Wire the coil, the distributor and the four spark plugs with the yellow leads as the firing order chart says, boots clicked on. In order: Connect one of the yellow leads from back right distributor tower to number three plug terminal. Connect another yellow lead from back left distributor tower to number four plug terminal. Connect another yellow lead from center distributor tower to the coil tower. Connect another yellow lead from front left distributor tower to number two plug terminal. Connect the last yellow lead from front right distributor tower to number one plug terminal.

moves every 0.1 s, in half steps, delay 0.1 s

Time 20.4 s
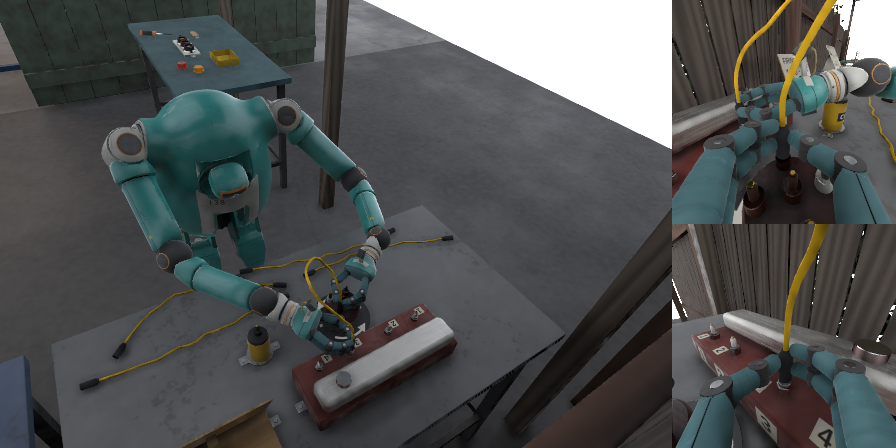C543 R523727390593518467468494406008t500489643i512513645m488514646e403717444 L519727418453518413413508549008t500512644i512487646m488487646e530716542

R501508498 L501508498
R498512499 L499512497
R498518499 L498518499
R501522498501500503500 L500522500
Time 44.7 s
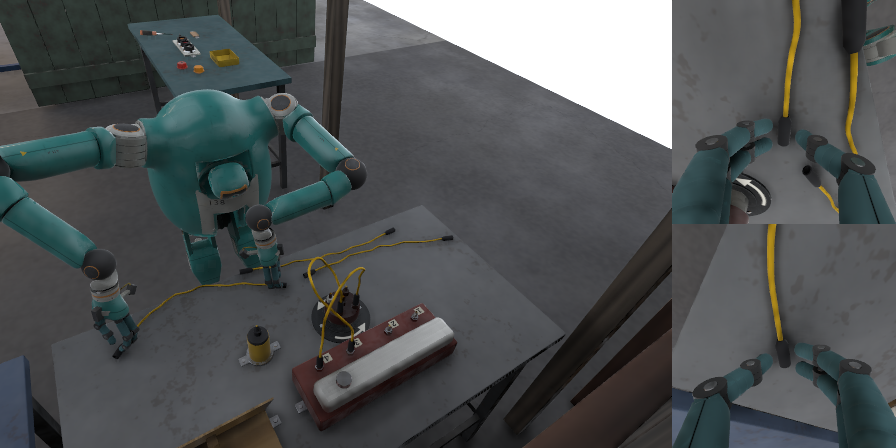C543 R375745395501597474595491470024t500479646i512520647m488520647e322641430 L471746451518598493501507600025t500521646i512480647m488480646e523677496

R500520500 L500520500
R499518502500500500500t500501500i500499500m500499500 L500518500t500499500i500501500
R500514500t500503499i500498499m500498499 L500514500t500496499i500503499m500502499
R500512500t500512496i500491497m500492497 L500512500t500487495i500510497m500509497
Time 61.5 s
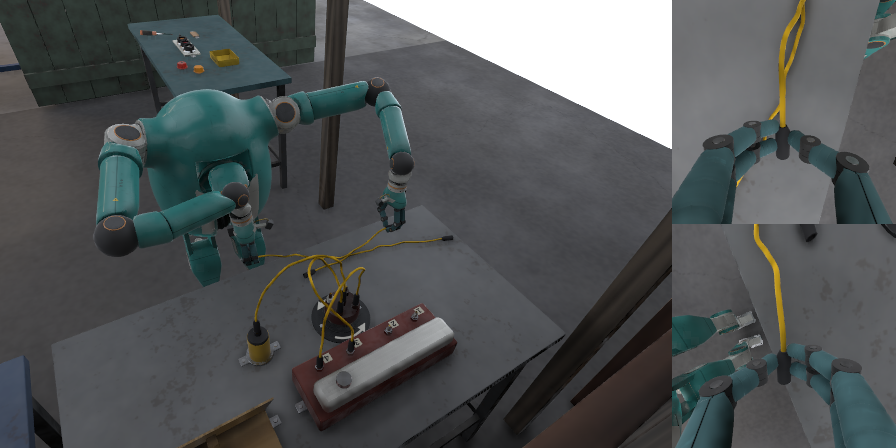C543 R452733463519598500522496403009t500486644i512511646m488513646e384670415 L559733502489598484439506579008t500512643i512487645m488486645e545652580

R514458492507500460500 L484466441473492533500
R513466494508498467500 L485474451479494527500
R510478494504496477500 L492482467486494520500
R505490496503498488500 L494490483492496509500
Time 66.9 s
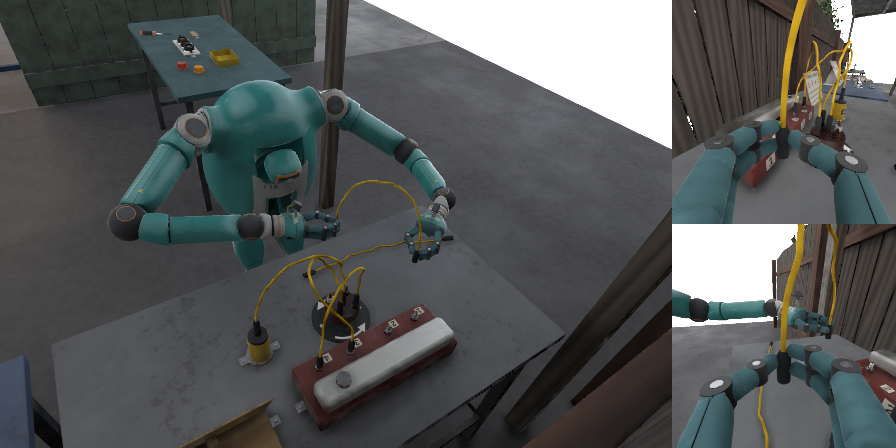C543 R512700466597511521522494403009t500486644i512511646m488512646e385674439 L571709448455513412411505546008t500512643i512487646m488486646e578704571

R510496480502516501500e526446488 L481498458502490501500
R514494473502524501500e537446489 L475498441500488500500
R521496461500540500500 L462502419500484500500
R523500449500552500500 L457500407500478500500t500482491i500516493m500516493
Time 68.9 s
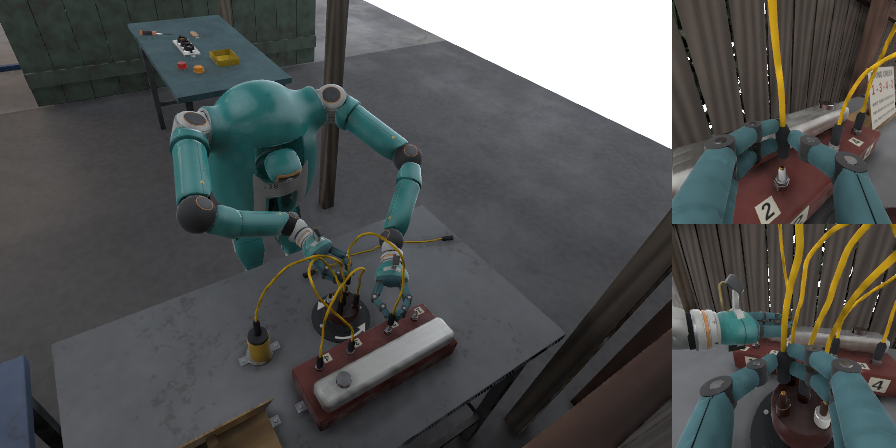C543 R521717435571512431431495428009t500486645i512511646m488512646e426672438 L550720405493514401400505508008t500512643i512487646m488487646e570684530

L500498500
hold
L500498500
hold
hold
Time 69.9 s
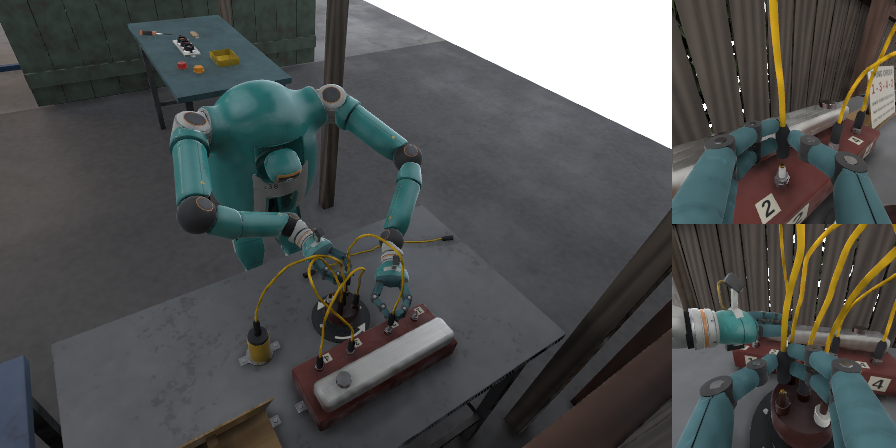C543 R521718435571512431431495428009t500486645i512511646m488512646e426673439 L550720405493514401400505508008t500512643i512487646m488487646e570684531

R499510502502500501500 L501510503503500499500
R499510502 L501508503
R499508502502500501500 L502506501
R499508502 L501512503502500501500
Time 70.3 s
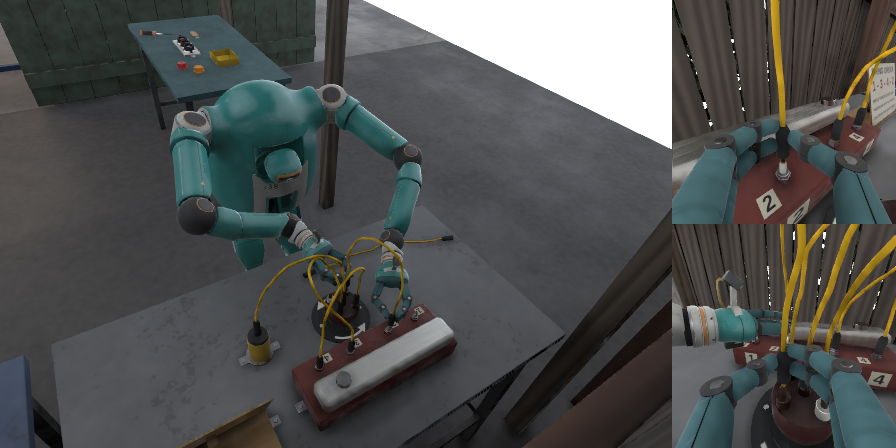C543 R520720435571513431431496428009t500486645i512511646m488512646e426674439 L551722406493516401400505508008t500512643i512487646m488487646e570684531

R500508500 L500510500
R500510500 L500510500
R500512500 L500512500
R501512498 L500512500
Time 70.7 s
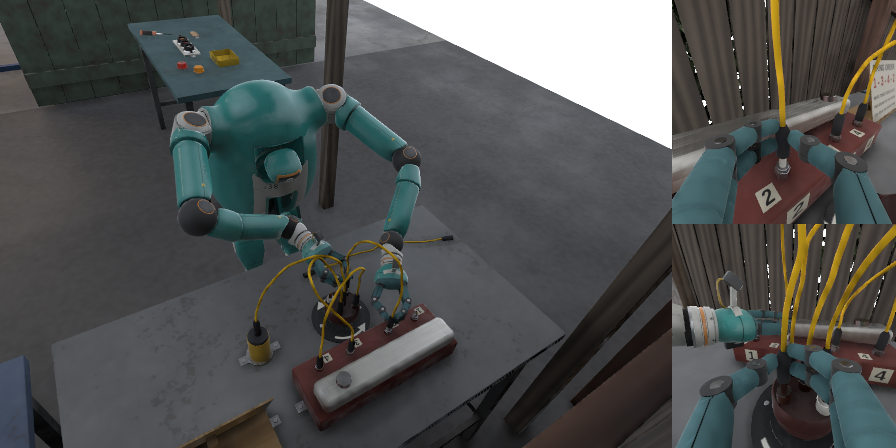C543 R520722435571513431431496428009t500486645i512511646m488512646e427675439 L551724406493516402400504508008t500512643i512487646m488487646e570686531

R501510498 L500512500
R500510500 L501510498
R500510500 L501510498
R501512498 L500514500
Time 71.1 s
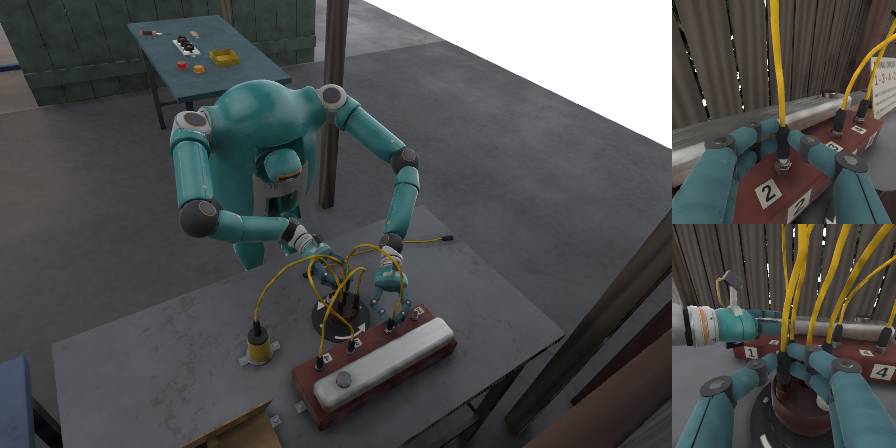C543 R520724435571513431431496428009t500486645i512511646m488512646e427677439 L551726406493516402400505508008t500512643i512487646m488487646e569688531

R501514498t500520490i500484493m500483492 L500516500t500481490i500517492m500517492
R501518498t500523488i500482492m500481491 L501520498t500478489i500520491m500519491
R501520498t500525486i500480490m500479490 L501522498t500476487i500522490m500521490
R501520498t500526486i500479490m500478490 L501522498
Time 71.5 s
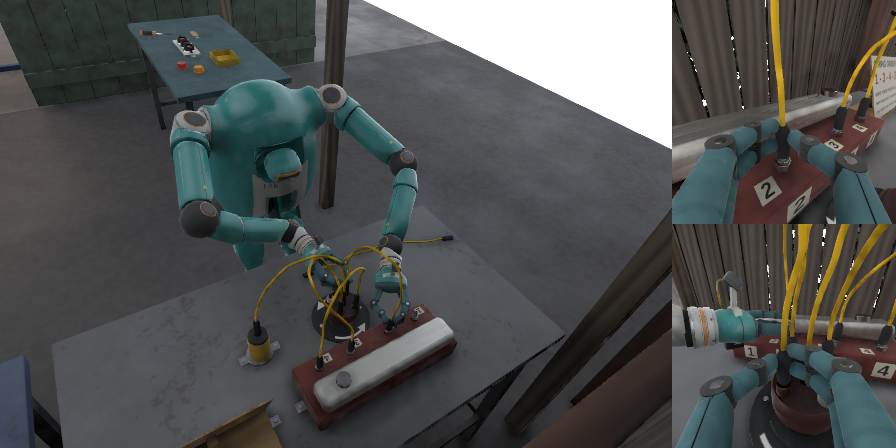C543 R520726435571512431431496428008t500486644i512511646m488512646e427678440 L550727406493515401400505508008t500512643i512487646m488487646e568691531

R501524498 L501526498
R501528498502500504500t500526486 L501530498
R499530497 L501534498
R499534497 L501536498
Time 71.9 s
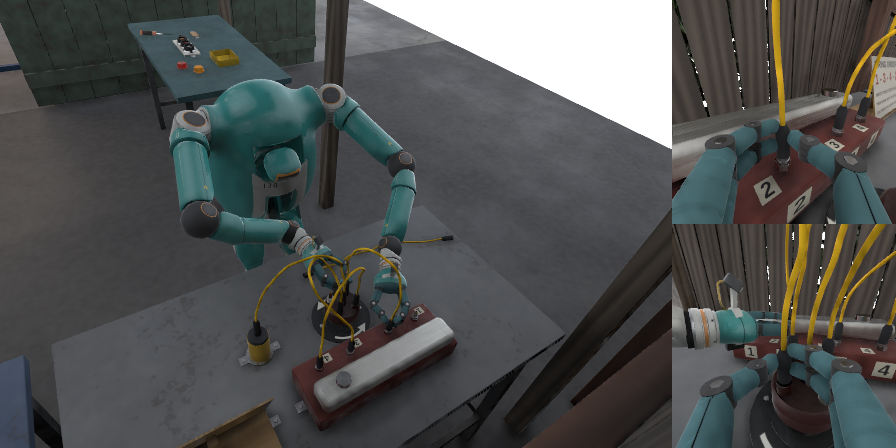C543 R520727435571512431431496428008t500487644i512511646m488512646e428679440 L550728406493514401400505508008t500512643i512487646m488487646e567693531

R503504495502500501500 L503502495502500501500
R502502497502500504500 L505498496503500499500
R502504497
hold
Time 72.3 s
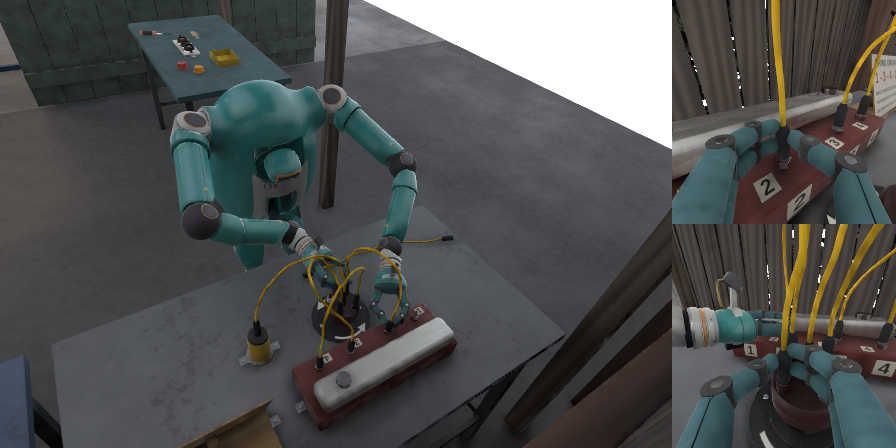C543 R521727435571512431431496428008t500487644i512511646m488512646e428679440 L550729406493515401400505508008t500512643i512488646m488487646e568691531

hold
hold
R501504498503500502500 L503498499502500501500
R501502498
hold
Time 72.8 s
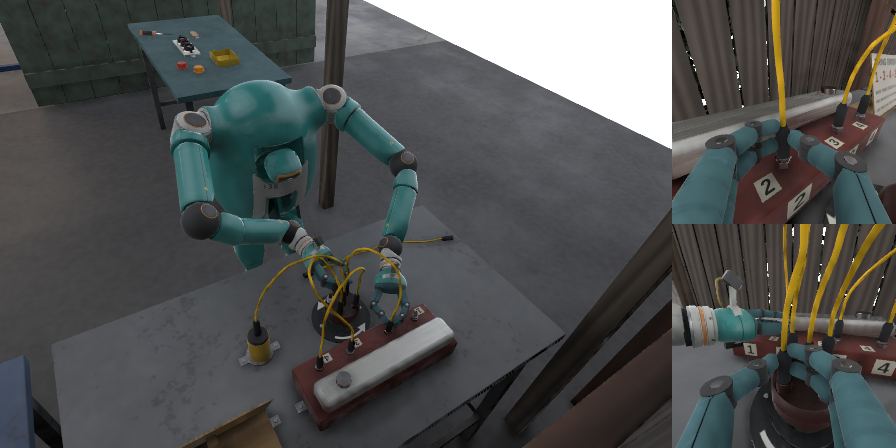C543 R520727435571514431431496428008t500487644i512511646m488512646e427678440 L550729406492516402400504508008t500512643i512488646m488487646e568690531

hold
Rt500523488i500481491m500480491 Lt500479489i500519491m500519492
Rt500512495i500492496m500491496 Lt500490495i500509495m500509496
R501504498t500498500i500504500m500503500 Lt500504501i500497500m500497500
Rt500493501i500509500m500507500 L501500498t500508502i500492501m500493501
Rt500492501i500509501m500507500 Lt500509502i500492501m500492501
Rt500493501m500506500 Lt500507502
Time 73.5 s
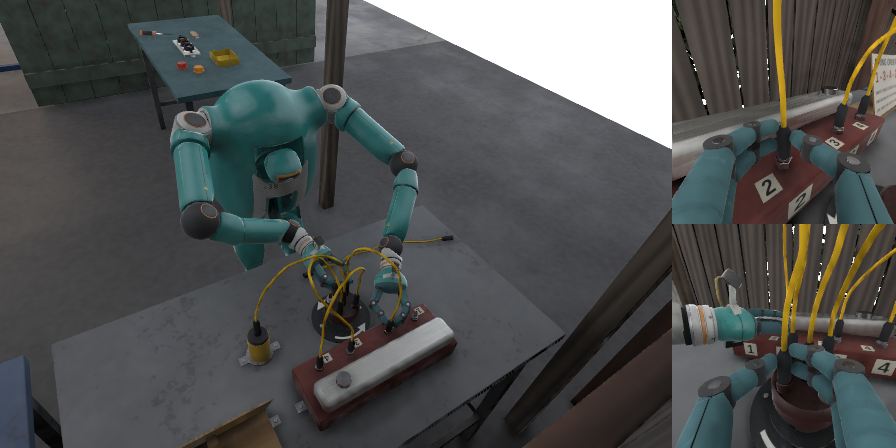C543 R521727435571514431431496428017t500482645i512516646m488517646e427678440 L551728406493515401400505508018t500518645i512483646m488483646e568690531

Rt500497500i500502500m500502500 Lt500503500i500498500m500498500
Rt500500501 Lt500500499
R497498505t500501500 L500500507t500499500
R488494512 L501496517t500499500
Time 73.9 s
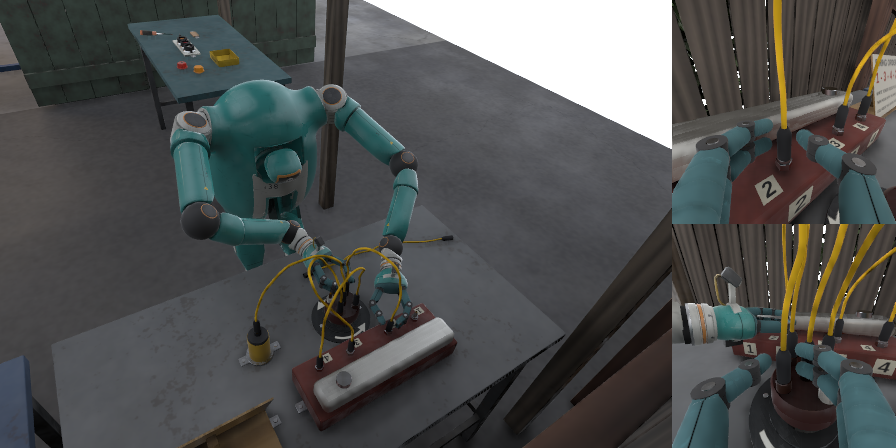C543 R521727435571514431431496428025t500478646i512520646m488520646e427678440 L551728406493516402400505508025t500522645i512480647m488480647e569690531

R474492517500494500500 L509490536503504499500
R460494520500482500500 L518488555510508499500
R452498518498470499500 L527488565518516497500
R451502513498458499500 L531492565527526493500
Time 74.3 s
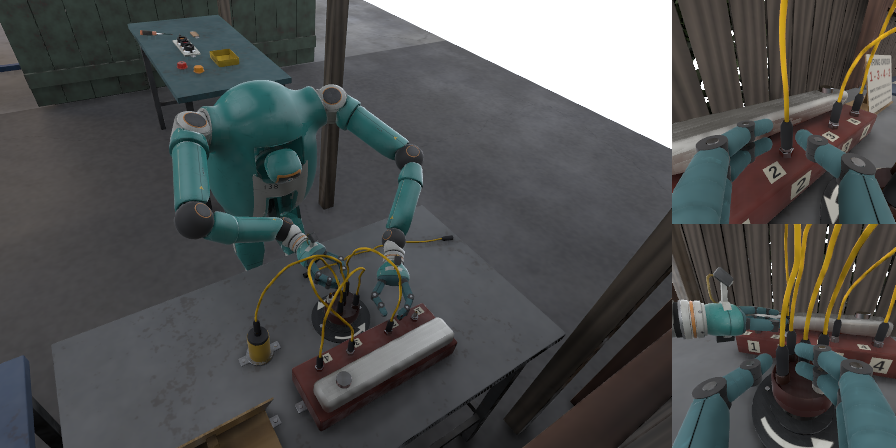C543 R514725439577514437437496422024t500479645i512520646m488520646e418674437 L554726415489520403401505512025t500521645i512480647m488480647e577682540

R453508509500450500500 L537498564536532491500
R453508509500446500500 L542496562537532489500
R452510511501448503500 L545500566535532488500
R453512512500450507500e430462505 L547502570534532485500
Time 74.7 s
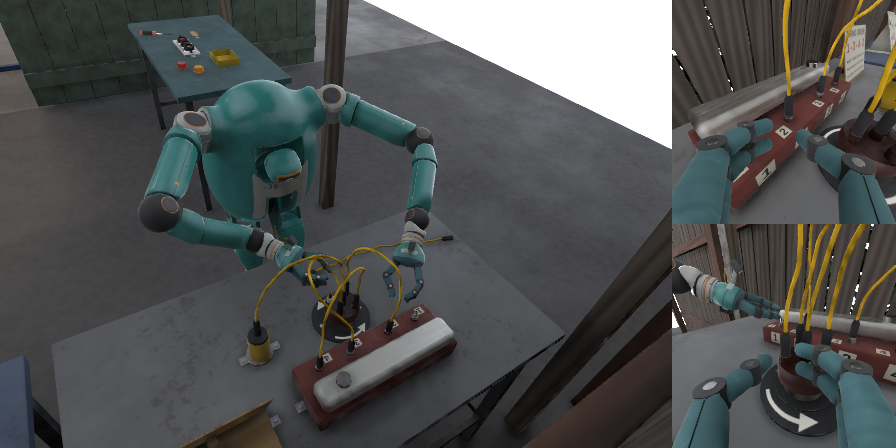C543 R504726442594513469469496405024t500479645i512520646m488520646e398667436 L561725429471545415406506535025t500521645i512480647m488480647e583676551

R462512513501454517500 L549502571533530484500
R471508513502462532500 L551502570529528482500
R478506513500470544500 L552508573530528481500
R486504515497472547500 L554506574528528480500
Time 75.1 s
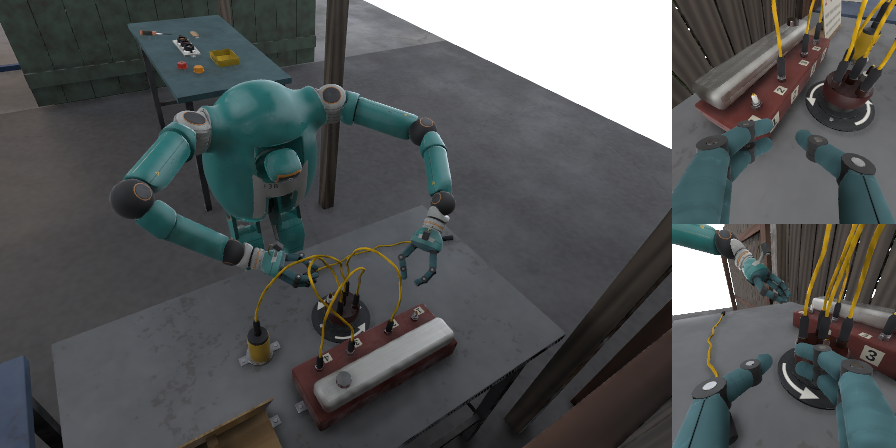C543 R496729445595530498500495400024t500479645i512520646m488520646e391654437 L572726445462566435417506555024t500521645i512480647m488480647e585670555

R490504517496474549500 L553506576527528479500
R490508517495476548500 L553510578525526478500
R493506519490476548500 L555508577523526477500e505468512
R496508519487476546500e525480501 L553508576522526476500e503470514
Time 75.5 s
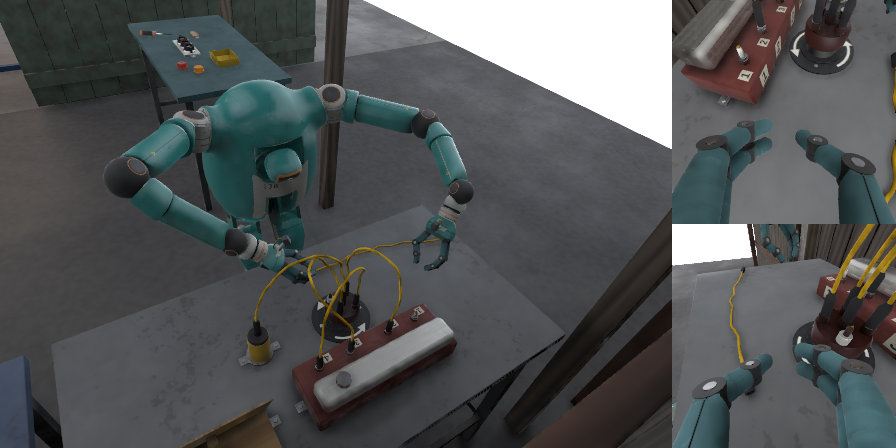C543 R493731449578561513520495402024t500479645i512520646m488520646e394643438 L584728462463583457431506572024t500521645i512480647m488480647e586664558

R501506522485474545500e539482500 L553508576520526475500e504476516
R503508523484476546500 L551510575518526474500e504480521
R507510527482476545500 L550514576519526472500e504480521
R509512528478480545500 L550514576517528471500e503484530
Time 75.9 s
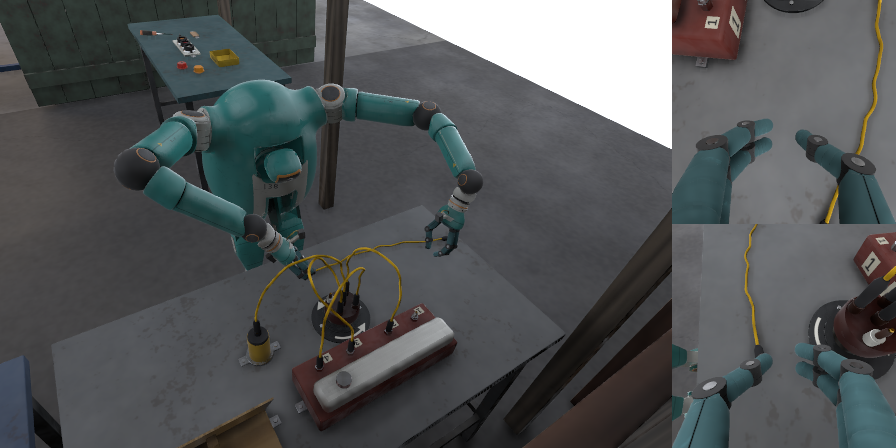C543 R493733454550585516540494408024t500479645i512520646m488520646e407636439 L595730479474594476448507585024t500521645i512480647m488480647e587659563

R509512528479486543500 L544514570515526471500e505500535
R510510522480492537500 L535512558511520474500e505518538
R508512521482496531500 L530514551510516476500e506536541
R509514520481500533500 L532516552510512471500e504536544
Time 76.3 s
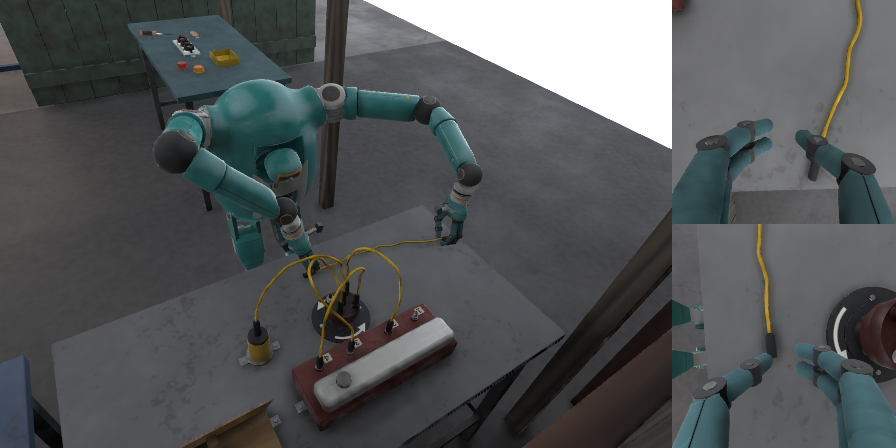C543 R494735458525597508549494413024t500479645i512520646m488520646e423630444 L604733492489599488463507593024t500521645i512480647m488480647e588660569

R513516524478502538500 L536522561512506465500
R518516525476502537500 L534522560510502464500
R516524524481502533500 L526536555509500473500
R511526516487502522500 L518534536505498484500
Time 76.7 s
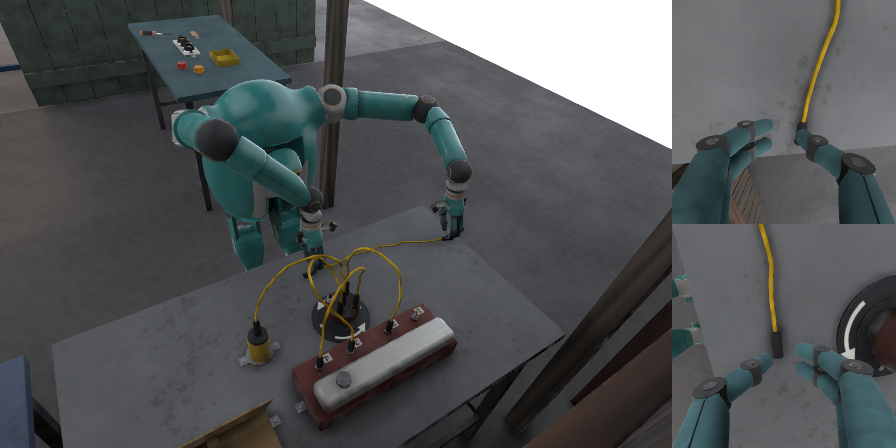C543 R496738463499600491551493414024t500479645i512520646m488520646e445628453 L612737504512599496470507595024t500521645i512480647m488480647e588663578

R507524509494500510500 L509528520
R502518504498500503500 L505518508501500498500
L501508503
hold
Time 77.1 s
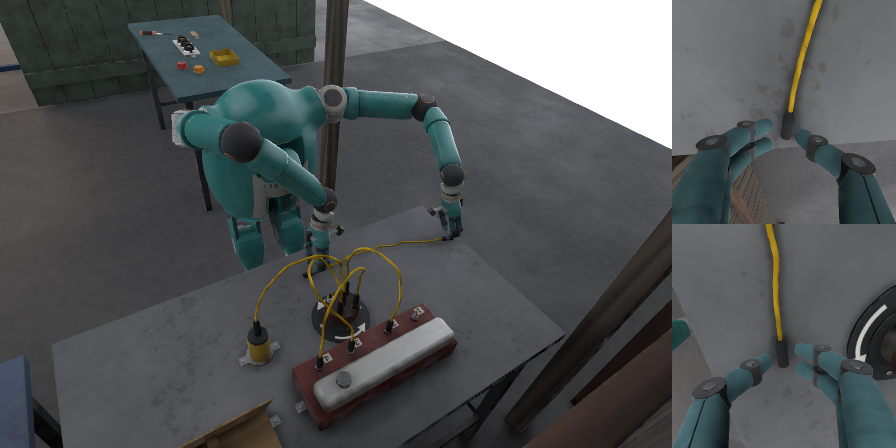C543 R497743465488598485551493414024t500479645i512520646m488520646e454632458 L615743510519598498470507595024t500521645i512480647m488480647e588664581

hold
hold
R497504501501498498500 L497506501500504496500
R496510500501496498500 L496512502500508493500
R496512500500496500500 L495514504501508491500
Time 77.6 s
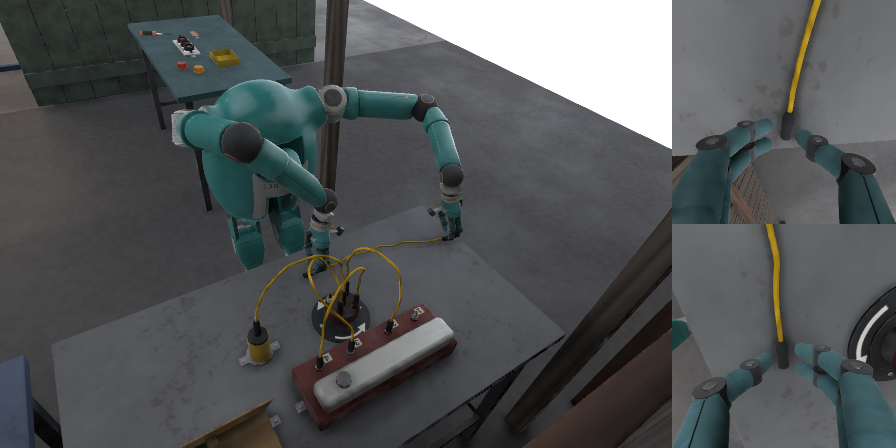C543 R497744465489598485552493415024t500479645i512520646m488520646e454632458 L614744510521598498472508596024t500521645i512480647m488480647e588665582

R497512501500496500500 L495514504501506491500
R498516499 L496518502500504496500
R498520499 L499522502
R500520500 L500520500
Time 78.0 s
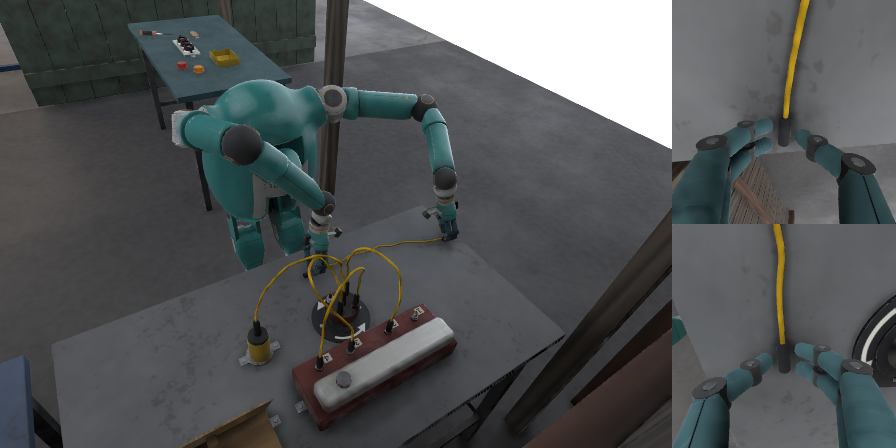C543 R497747465489598485554493416024t500479645i512520646m488520646e455635457 L613747511525597497477509597024t500521645i512480647m488480647e588666582

R500518500t500503500i500497500m500497500 L501516498t500497500i500503500m500504500
R500514500t500507498i500496499m500495499 L501514498t500493498i500505499m500505499
R500510500t500503500i500498500m500497500 L500512500t500497500i500503500m500503500
Rt500507498i500495499m500495499 Lt500492497i500507498m500506498
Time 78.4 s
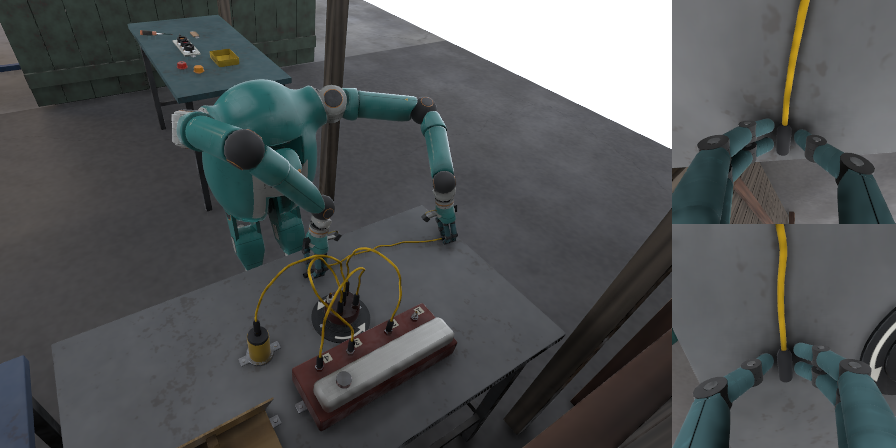C543 R496750465489598485554493416018t500482644i512517646m488517646e456636457 L614750511525597497477509597018t500518644i512483646m488483646e588667581

Rt500515494i500488496m500488496 Lt500489496i500509497m500509497
Rt500518493i500486495m500487495 Lt500483492i500515494m500514494
Rt500523488i500481492m500480491 Lt500477488i500520492m500519492
hold
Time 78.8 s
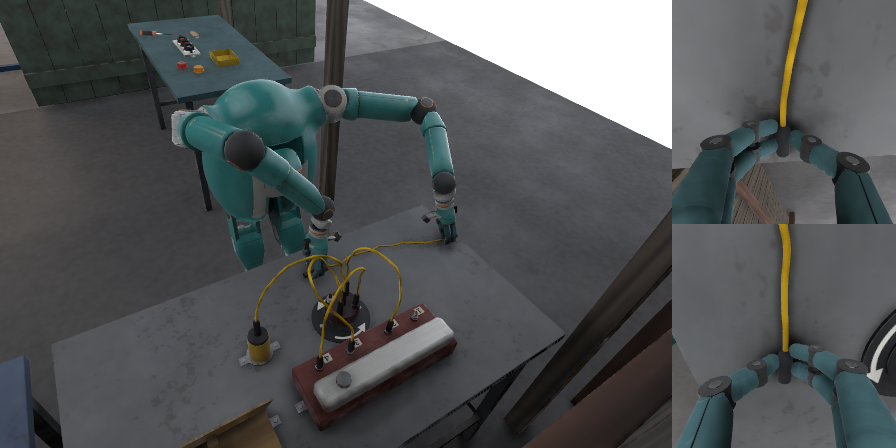C543 R497750465490598485554493416009t500488643i512513645m488514645e456637457 L614750510525597497477509597009t500512643i512486645m488487645e588667581

Rt500522488i500481492 Lm500519492
Rt500522488 Li500520492
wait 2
R500494500 L496496502
R499480497501500498500 L496480500
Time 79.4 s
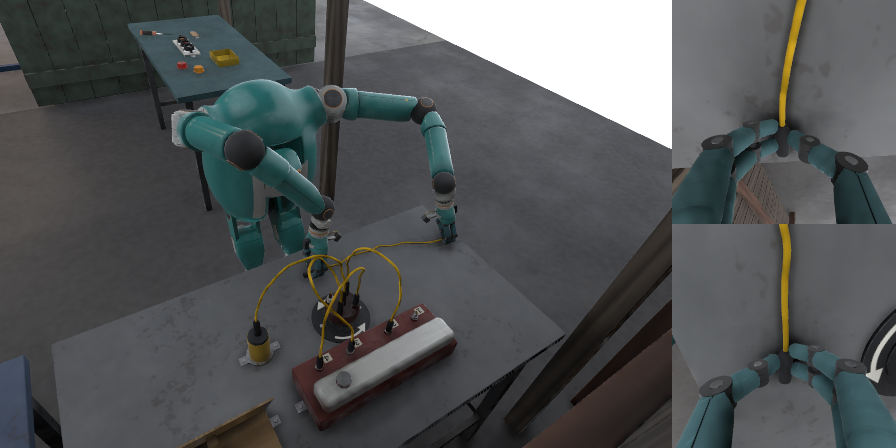C543 R497750465490598485554493416008t500488643i512513645m488514645e456637457 L614750510525597497477510597008t500511643i512486645m488487645e588667581

R501460491505500491500t500520489i500483493m500482492 L494456487497496510500e500476500
R498448487510502483500t500515494i500488496m500487495 L490440478493490519500t500483492i500516494m500515494e500474493
R496452484516506472500 L489444472492480530500t500486494i500513495m500513495e500484488
R497460482520508466500t500515493i500487495m500486495 L486452469488474539500
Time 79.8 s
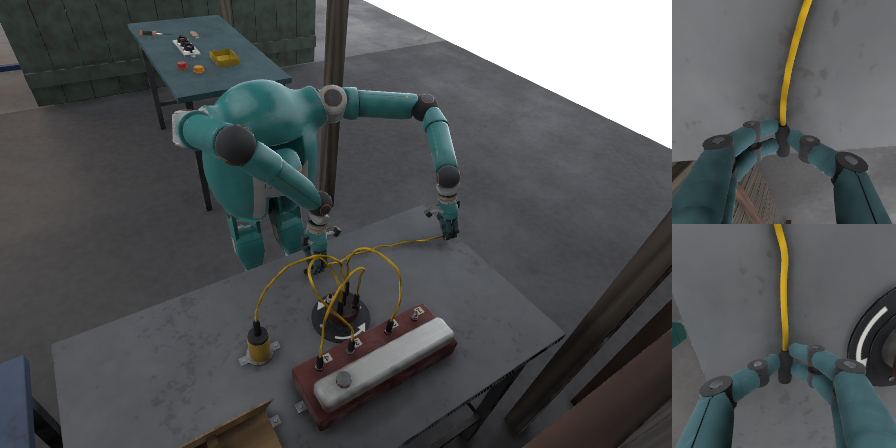C543 R497741463498600490552492415009t500488643i512513645m488514645e444630452 L612741507516599495471510595008t500512643i512487646m488487645e588663580

R496468479521510464500t500516493 L485458463484472542500
R497468477521512461500e405494464 L482458459481470540500
R497472477519512460500t500516492i500486494m500485494 L478464459479470539500t500484492i500514494
R498472476517512459500 L477466456476472537500
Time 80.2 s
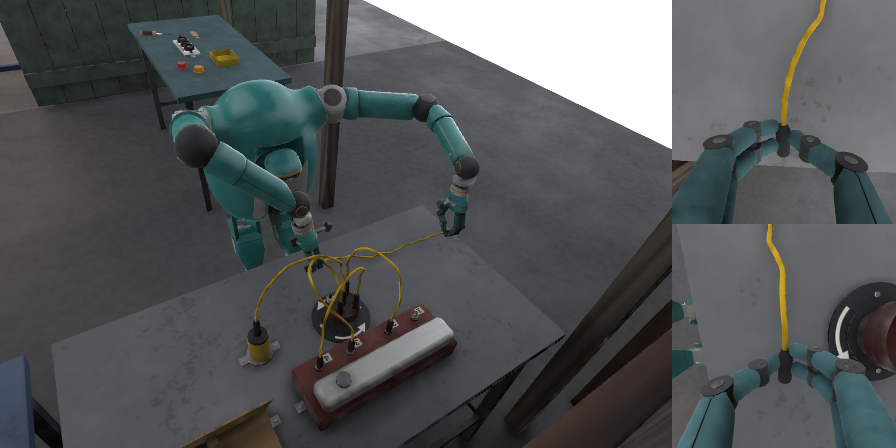C543 R497734459526596504543492410009t500488644i512513646m488514646e424628444 L608732499489598483448509585008t500513644i512487646m488487645e588664578

R497474473517512459500 L478468452474474536500
R497476473516512458500 L477470449471476536500
R497478473515512455500 L473472447468476534500
R500480472515512455500e411556485 L472474446467476532500
